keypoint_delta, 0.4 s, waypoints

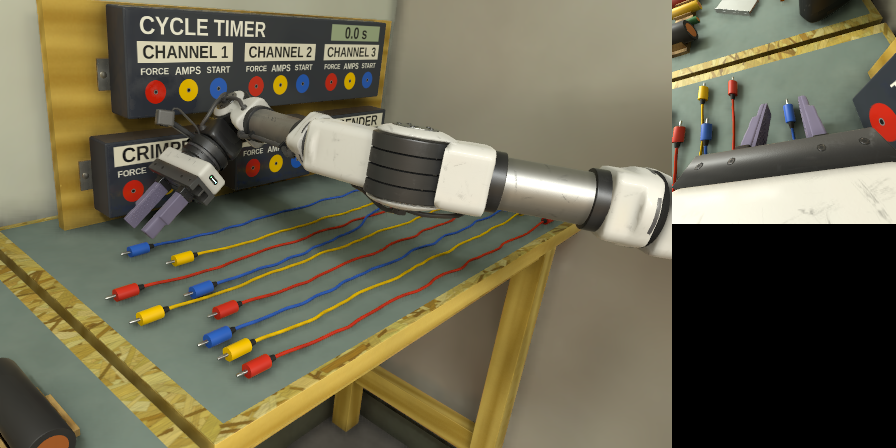R -252 328 746, -52 63 -57, -74 1 68, 40. Base. Camera 378, 4 38 93, 100 -9 0

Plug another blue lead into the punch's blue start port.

R499535504494501507510500491 B500500500
